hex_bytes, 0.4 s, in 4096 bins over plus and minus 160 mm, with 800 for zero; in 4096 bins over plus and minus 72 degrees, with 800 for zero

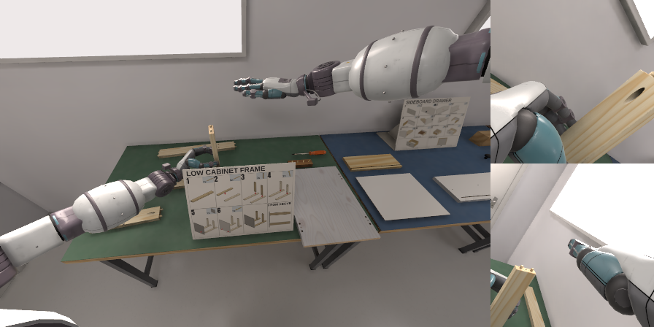R 55 348 629, -43 88 20, -80 -48 37, 33, tips 73 128 92, 37 174 124, 6 189 125. L -147 572 589, 97 15 20, 20 2 -98, 54, tips 21 -23 153, 33 -97 154, 9 -97 154. Base. Head 2 46. Camera 1538, 0 72 70, 100 0 0

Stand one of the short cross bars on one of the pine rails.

800800800800800800B7B80080080080080080080080080079A7CF863800800800AB9800800800800800800800800800800800800800800
